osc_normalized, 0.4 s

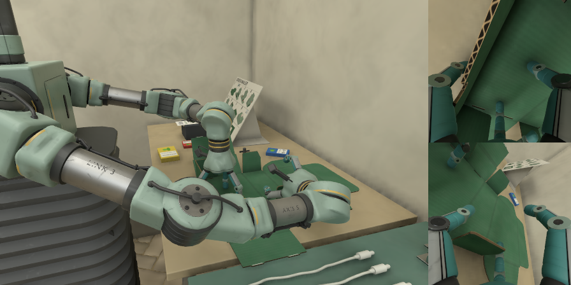R 664 -130 72, 17 94 -29, 93 -6 35, 97, tips 0 -56 146, 49 28 146, -49 28 146. L 494 -58 16, 1 -1 -100, 52 86 0, 107, tips 0 62 146, 53 -31 147, -55 -31 146. Base. Camera 287 -734 441, 26 90 -34, 96 -28 -3

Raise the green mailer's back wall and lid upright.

[-0.068, 0.001, 0.036, 0.000, 0.000, 0.000, -0.36, 0.000, 0.000, 0.000, 0.000, 0.000, 0.000, 0.000, 0.000, 0.000, 0.000, 0.000, 0.000, 0.000, 0.000, 0.000, -0.54, 0.000, 0.003, 0.006, 0.006, -0.006, 0.003, 0.003, -0.007, -0.001, 0.000, 0.000, 0.000]
